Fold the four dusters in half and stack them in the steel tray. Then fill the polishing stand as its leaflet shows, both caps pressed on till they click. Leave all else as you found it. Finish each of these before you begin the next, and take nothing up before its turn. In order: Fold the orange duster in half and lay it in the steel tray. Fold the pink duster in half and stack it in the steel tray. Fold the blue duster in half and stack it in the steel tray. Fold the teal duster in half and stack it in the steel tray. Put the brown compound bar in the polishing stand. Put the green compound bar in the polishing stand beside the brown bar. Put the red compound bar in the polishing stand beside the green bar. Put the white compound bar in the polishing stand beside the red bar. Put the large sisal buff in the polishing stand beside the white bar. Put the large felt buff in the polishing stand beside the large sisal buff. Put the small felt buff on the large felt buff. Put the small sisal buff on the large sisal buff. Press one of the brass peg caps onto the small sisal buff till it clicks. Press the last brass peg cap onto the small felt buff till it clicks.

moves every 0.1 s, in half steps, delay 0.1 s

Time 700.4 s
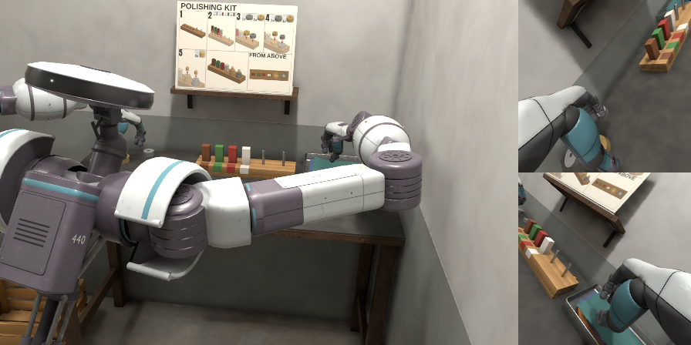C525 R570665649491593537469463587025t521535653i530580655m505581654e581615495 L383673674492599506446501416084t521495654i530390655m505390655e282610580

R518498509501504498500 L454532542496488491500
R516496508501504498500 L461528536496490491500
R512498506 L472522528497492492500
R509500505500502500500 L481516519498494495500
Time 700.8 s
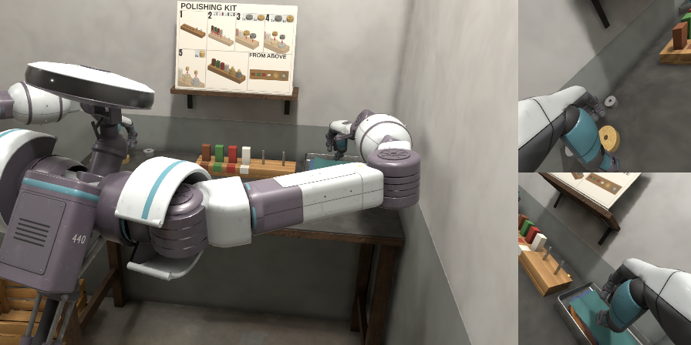C525 R574664651494593537471463588025t521535653i530580655m505581654e581615497 L374680682498600501454500411084t521495654i530390655m505390655e281613579

L492506512
L499502502
hold
hold
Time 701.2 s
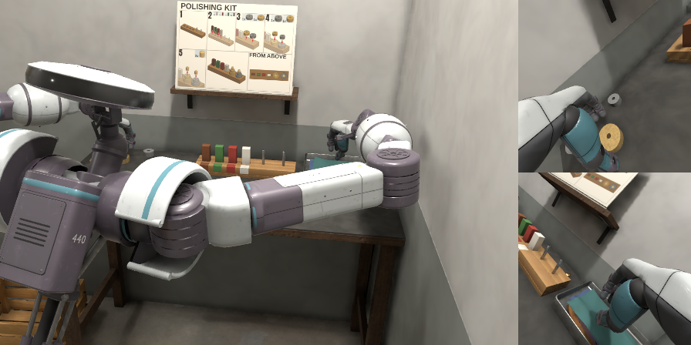C525 R575664651494593537472463588025t521535653i530580655m505581654e580615497 L373681684500600500455500411084t521495654i530390655m505390655e281614579

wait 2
L500502500
L500504500
L499506502
L499510502
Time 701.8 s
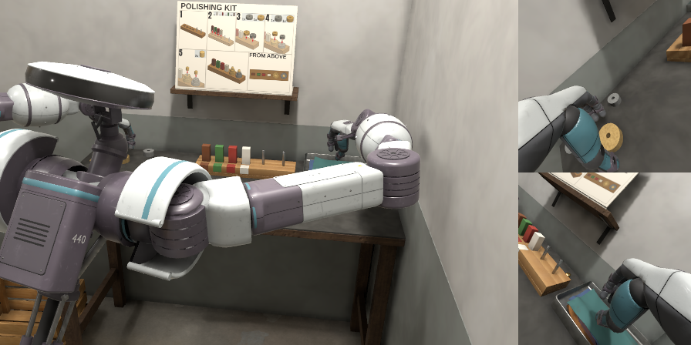C525 R575664651494593537472463588025t521535653i530580655m505581654e580614497 L373682684500600501455500411084t521495654i530390655m505390655e281614579

L502512501
L502512501498500499500
L499510502
L499510502
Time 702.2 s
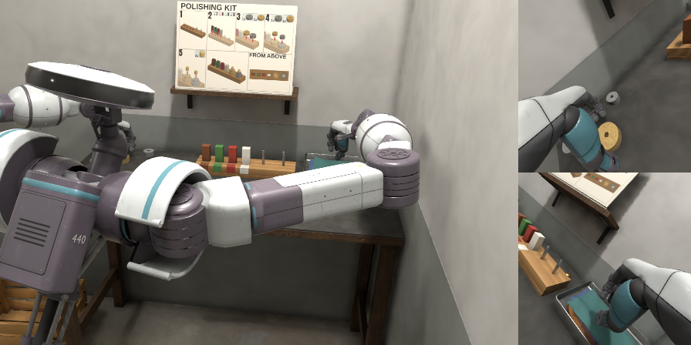C525 R575664651494593537472463588025t521535653i530580655m505581654e580614497 L373684685500600500455500411084t521495654i530390655m505390655e281615580

L500512500e501496503
L500512500
L500510500
L500510500
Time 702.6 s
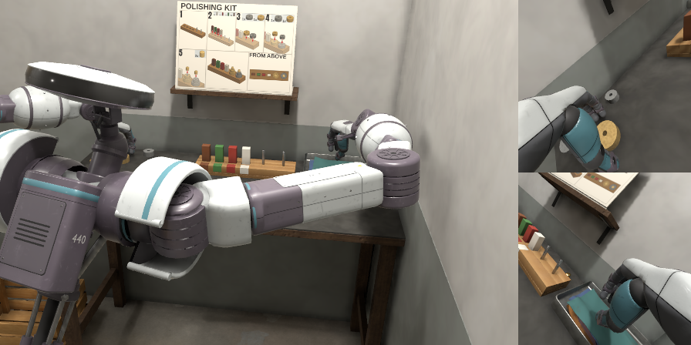C525 R575664651494593537472463588025t521535653i530580655m505581654e580615497 L373687685500600500455500411084t521495654i530390655m505390655e281614580

L500508500
hold
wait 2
Lt500498500i500502500m500503500
Lt500494500i500506500m500507500
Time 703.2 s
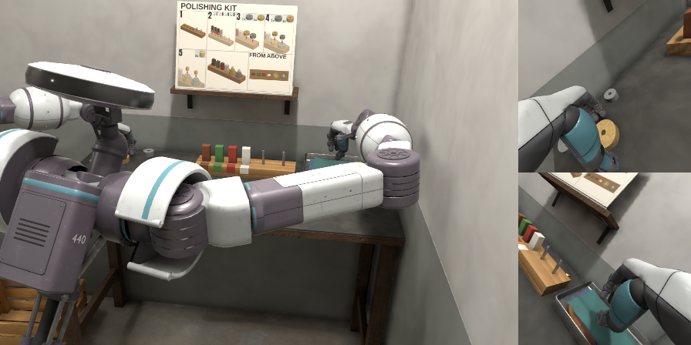C525 R575664651494593537472463588025t521535653i530580655m505581654e580615497 L373688685500600500455500411084t521495654i530390655m505390655e281615580

Lt500491500i500509500m500510500
Lt500490500i500511500m500511500
Lt500490500i500511500m500511500
Lt500490500i500511500m500506500
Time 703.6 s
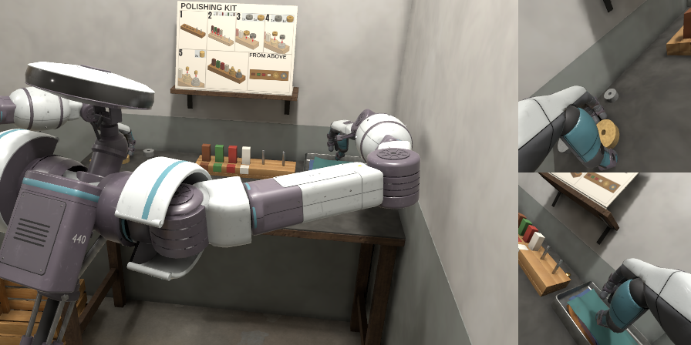C525 R575664651494593537472463588025t521535653i530580655m505581654e580615497 L373688685500600500455500411064t521485654i530401655m506401655e281615580

Lt500491500i500505500m500506500
Lt500502500i500501500m500501500
Lt500498499i500503499m500502499
Lt501492499i500507499m500503499
Lt501486498i500509499m500505499
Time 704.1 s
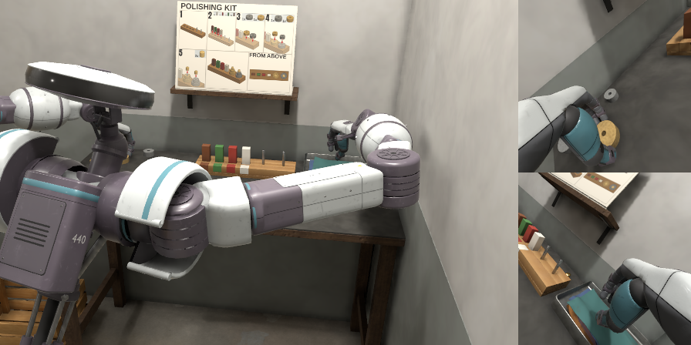C525 R575664651494593537472463588025t521535653i530580655m505581654e580615497 L373688685500600500455500411054t521481654i530407655m506407655e281615580

Lt501488498i500508499
Lt501486498i500511498m500507499
Lt501486498
hold
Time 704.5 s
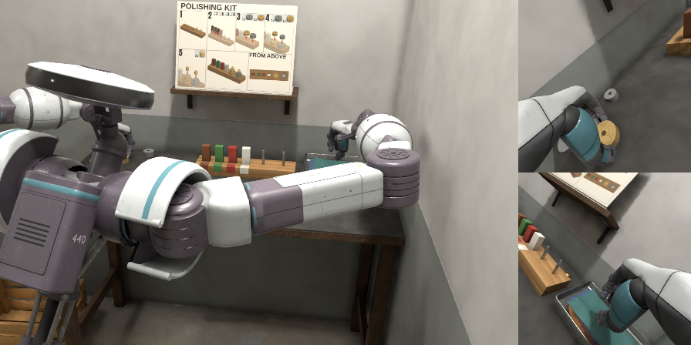C525 R575664651494593537472463588025t521535653i530580655m505581654e580615497 L373688685500600500455500411049t522478653i530408655m505409654e281615580

hold
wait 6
Lt500488499i500508499
Lt500490499i500507499m501503499
Lt500492499i500506499
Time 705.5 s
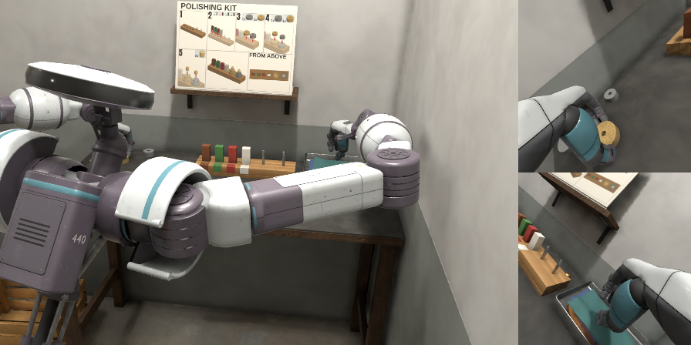C525 R575664651494593537472463588025t521535653i530580655m505581654e580615497 L373688685500600500455500411047t522478653i530410654m505411654e281615580

Li500505499
Lt500493499m500502499
Li500504500
Lt500494500m500502500
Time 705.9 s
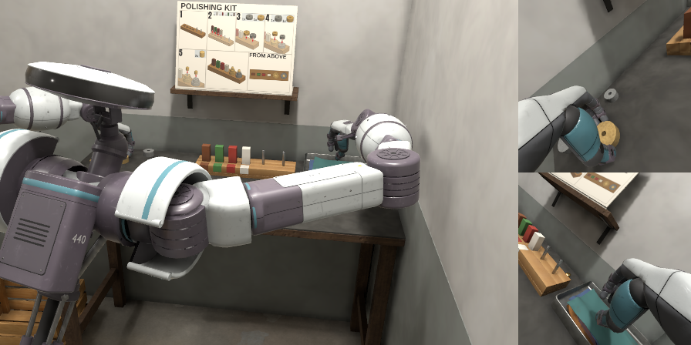C525 R575664651494593537472463588025t521535653i530580655m505581654e580615497 L373688685500600500455500411048t522479653i530410654m506410654e281615580

L502490496i500504500
L506478492
L512464486i500504499
L516456481
